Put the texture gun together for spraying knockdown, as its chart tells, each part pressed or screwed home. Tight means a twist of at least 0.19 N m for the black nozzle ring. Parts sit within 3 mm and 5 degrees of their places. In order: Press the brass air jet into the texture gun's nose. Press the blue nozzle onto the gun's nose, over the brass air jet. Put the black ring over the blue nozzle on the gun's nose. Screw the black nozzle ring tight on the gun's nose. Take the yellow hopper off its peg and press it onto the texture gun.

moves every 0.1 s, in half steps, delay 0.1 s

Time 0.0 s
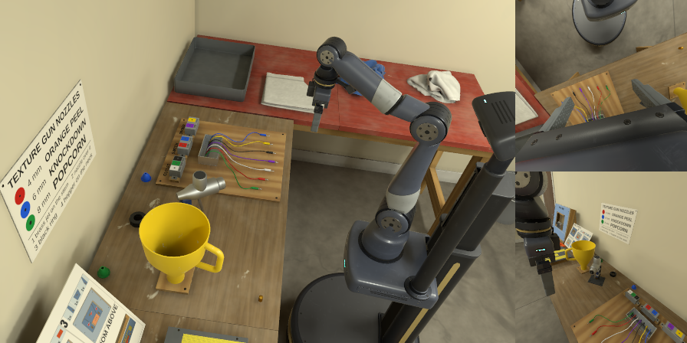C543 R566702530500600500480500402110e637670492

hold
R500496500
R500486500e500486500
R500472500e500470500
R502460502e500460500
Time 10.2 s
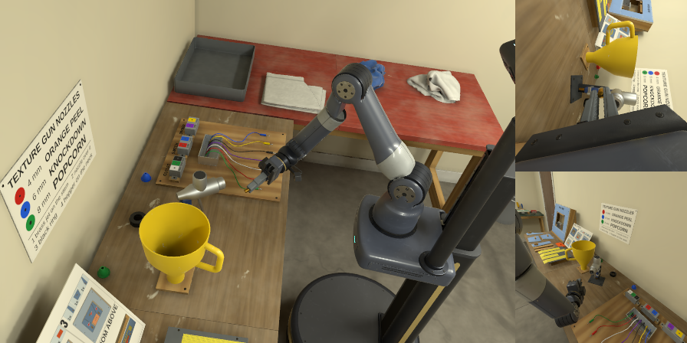C543 R516755502429521433507407463011e584663525

R466484523494512519500
R474490504497506510500
R484496496
R491498495
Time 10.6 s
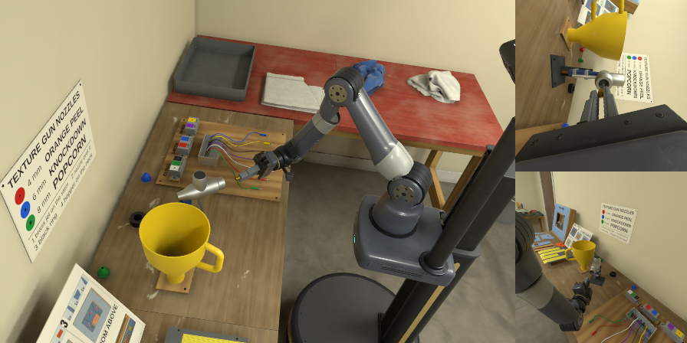C543 R509751508420506440519408466011e580669527

hold
hold
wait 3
R504500498
hold
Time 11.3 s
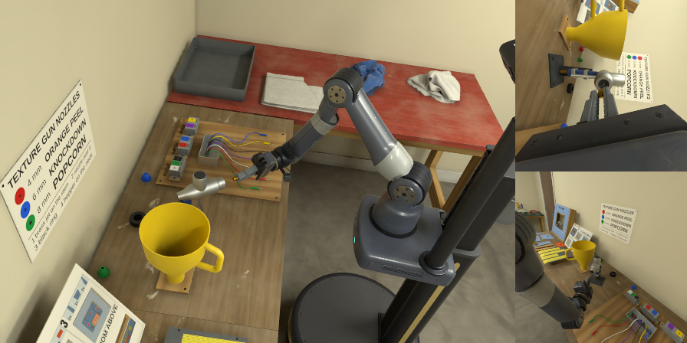C543 R508751507420506440519408466011e580669527

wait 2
R500498498
R495496494
R493496493
R491496495
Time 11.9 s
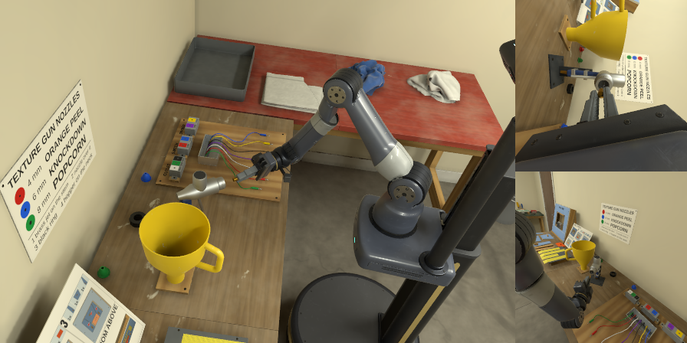C543 R507751506420506440519408466011e580669527

R491496495498500500500
R493496495
R493496493
R493498493
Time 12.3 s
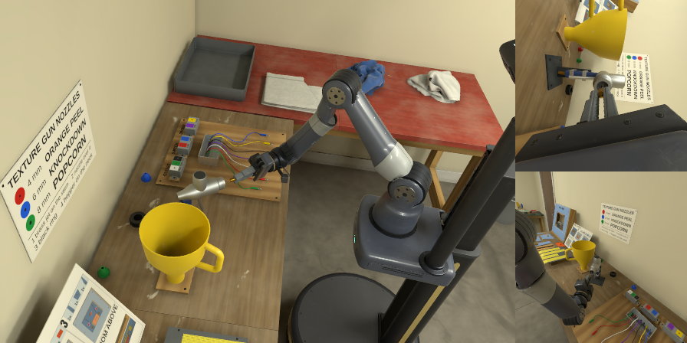C543 R505750505420505440519407467011e579669525

R493498495
R491498495
R491498495
R491498495
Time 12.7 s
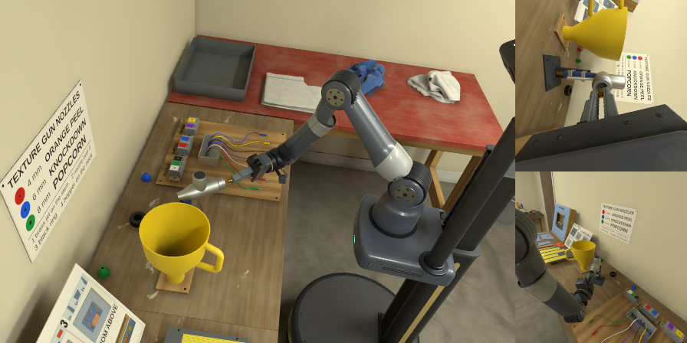C543 R503750504420505440519407467011e578669524

R493498495
R493498495
R493498495
R491498495
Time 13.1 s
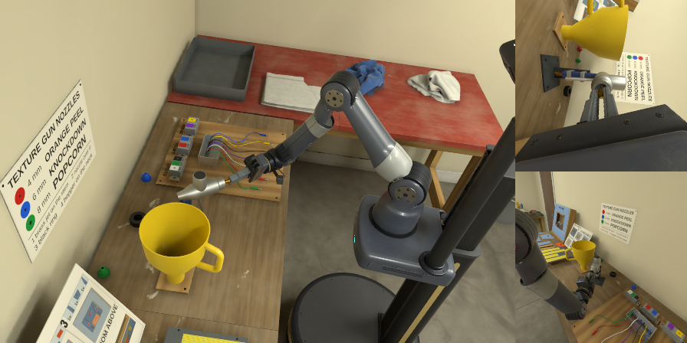C543 R501750503420505440518407467011e577669523

R491498495
R493498495
R493498495
R491498495
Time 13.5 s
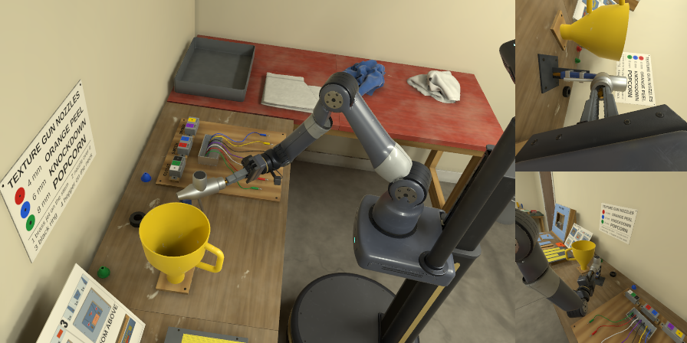C543 R499750502420506440518407467011e576670522

R491498495
R493498495
R489498493
R487498491
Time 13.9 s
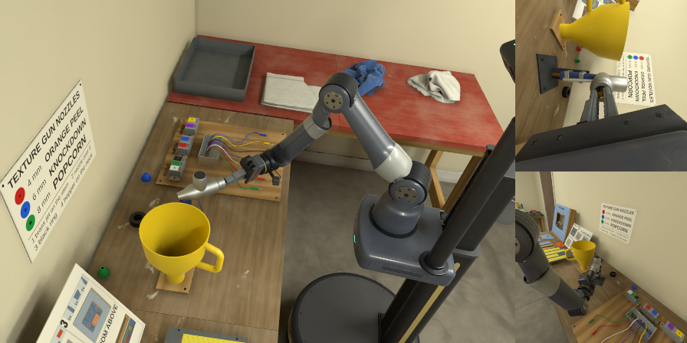C543 R498750501420506440518407467011e576670521

R483498490
R481498490
R479498488
R477498486
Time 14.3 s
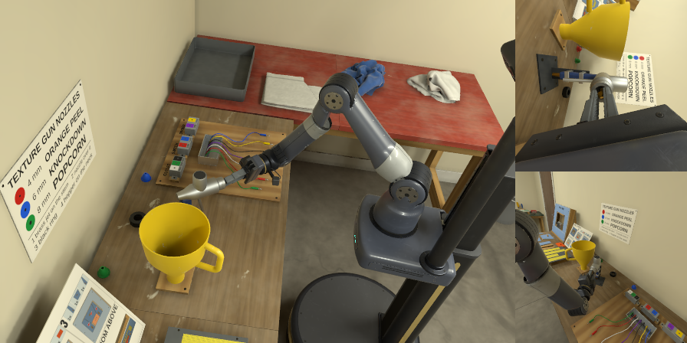C543 R498750501420506440518407467011e575670521

hold
hold
R485498491
R493498495
R500498498
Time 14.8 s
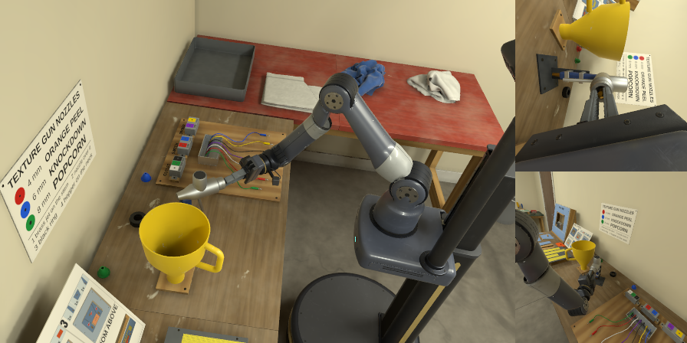C543 R498750501420506440518407467011e575670521

R506498501
hold
hold
R506498499500498500514
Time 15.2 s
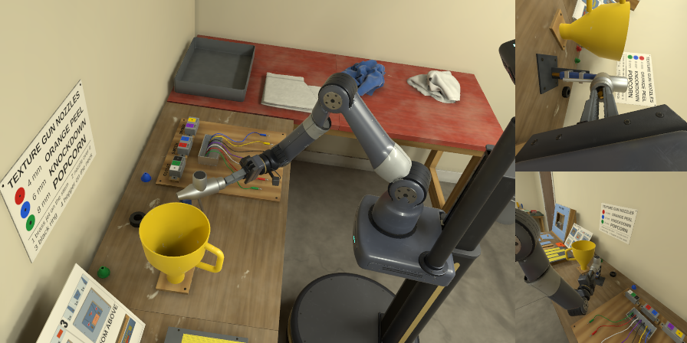C543 R498750501420506440518407467011e576670521

hold
hold
hold
R504498502500500500505
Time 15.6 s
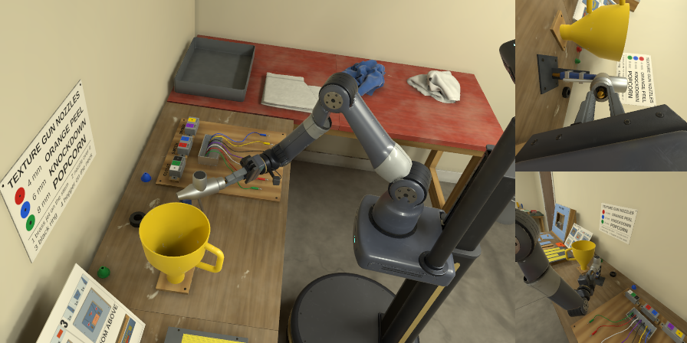C543 R498750501421506439519407467025e576670522

R511498507
R521500514500500500507
R534500525504498500500
R544500538508496497505
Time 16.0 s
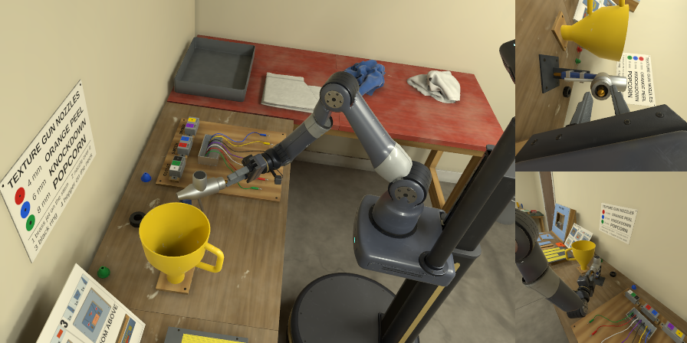C543 R501750503421506439518407467037e578669524

R541504556513494493500
R531508573519494486500
R513516593526494481500
R494520609534496479504
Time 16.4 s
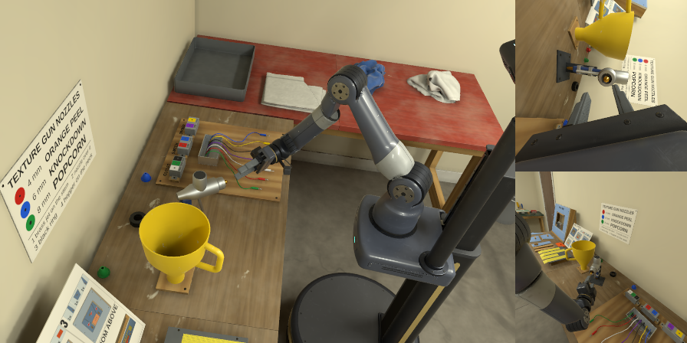C543 R509751514424516437514410459042e584666530

R479522617536500477500
R469522617538504476500
R467522616538506478500
R466518610536506480503
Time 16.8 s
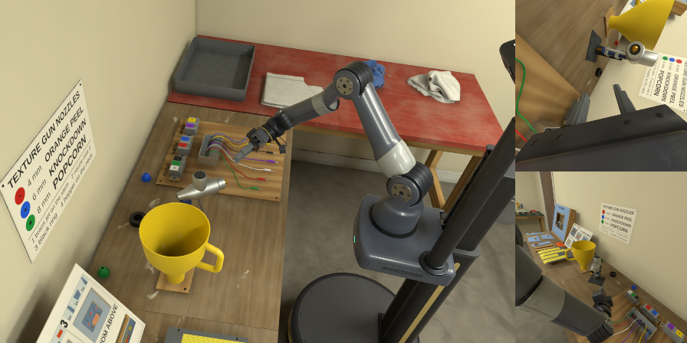C543 R505756539429544445501422437046e588667535

R469516595533506483500
R475512579527506487500
R483508554519504492500
R489502531512504495500
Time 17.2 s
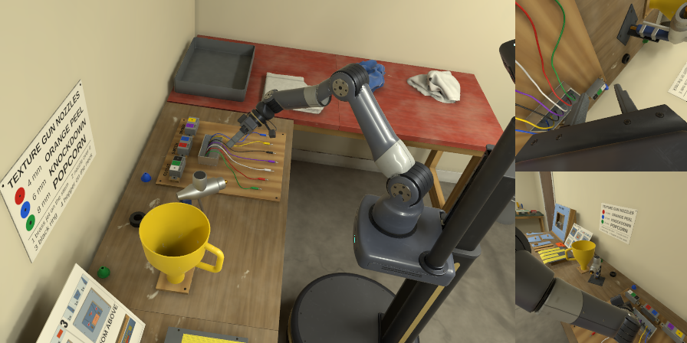C543 R498760560434564461489440421049e586671539

R495500513
hold
hold
hold
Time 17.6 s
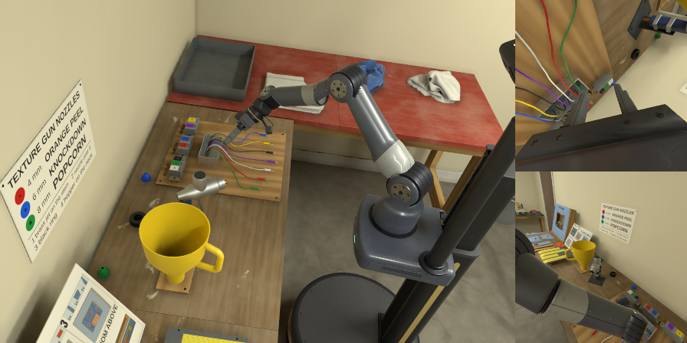C543 R496761565435568465486445418049e586672539

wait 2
B505505501
B513513503
B521521506
B529529508
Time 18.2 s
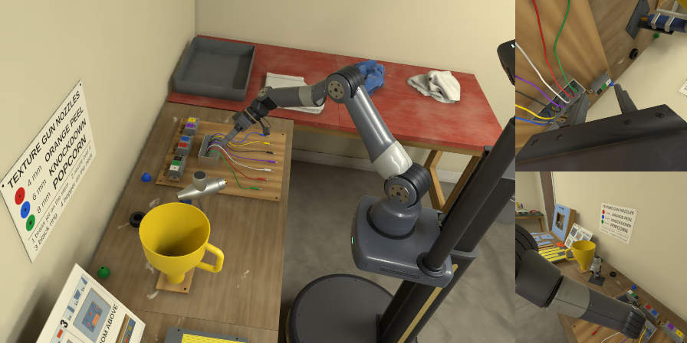C543 R492760561435568465487445418049e583672537

B536536509
B541541510
B544545512
B545546512
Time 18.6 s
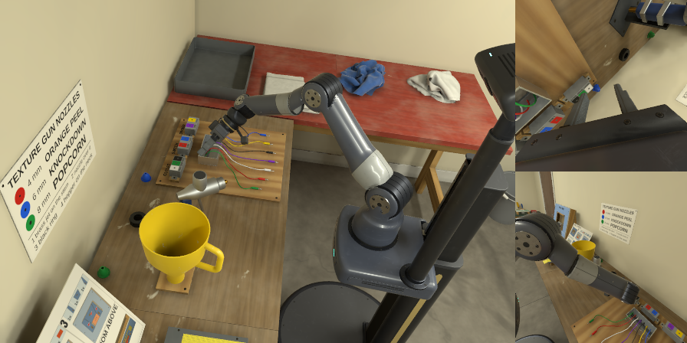C543 R468761541437568463490445417049e558672519

B544545512
B542543511
R504498500 B539539510
B533533508
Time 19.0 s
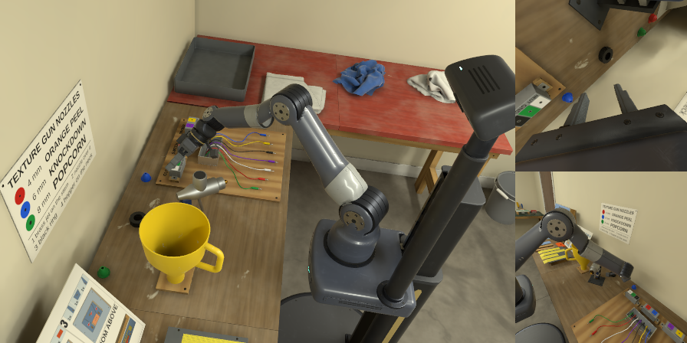C543 R447761521438568461492445417049e540672505

B525525507
B517517505
B508508502
hold
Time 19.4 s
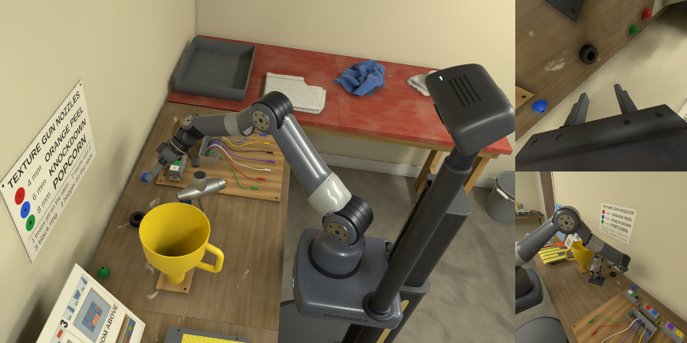C543 R435761510439568460493445417049e527672493

hold
hold
hold
hold
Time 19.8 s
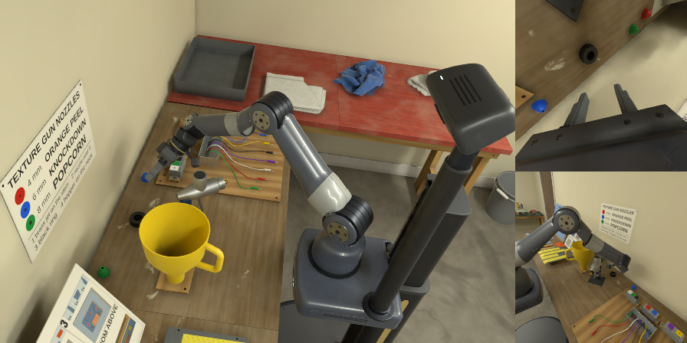C543 R435761510439568460493445417049e526672493

hold
R498508516506498496500
R494518534516496490500
R488532558526494484500
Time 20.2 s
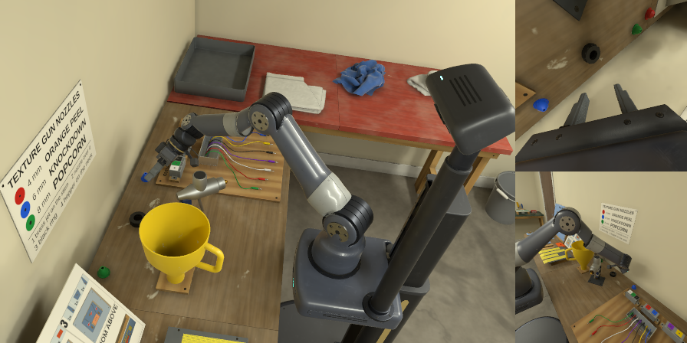C543 R434762512441571461493448415049e526673493

R485542576534494478500
R481550590542494476500
R481554596546496474500
R485552588542498476500
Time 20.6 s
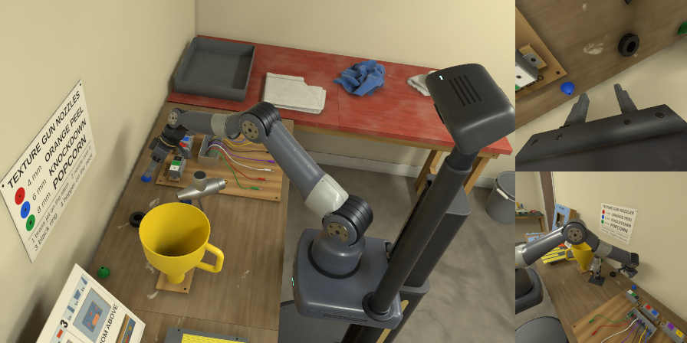C543 R430772530455587480491473404049e520684496

R488544574536498480500
R492532550528500486500
R496522530518500492500
R500508512
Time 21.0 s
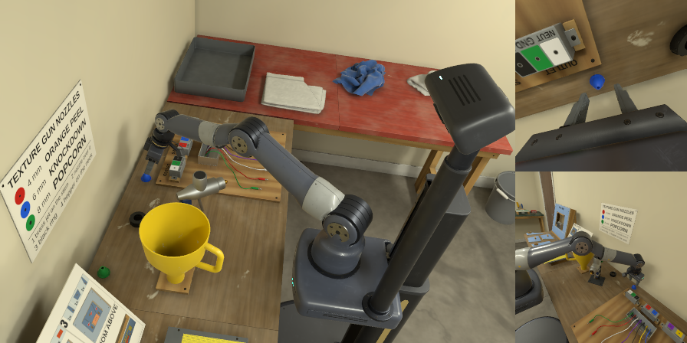C543 R428781544468595502490499401049e513700498

R502502504
hold
hold
R498508498502500500500
R494520498
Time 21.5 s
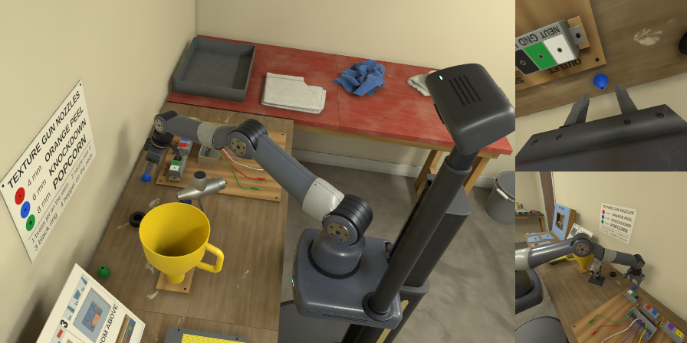C543 R428782545468595503490500400049e513701498

R490532500
R488538502500500500495
R488538500
R490532498500500502494
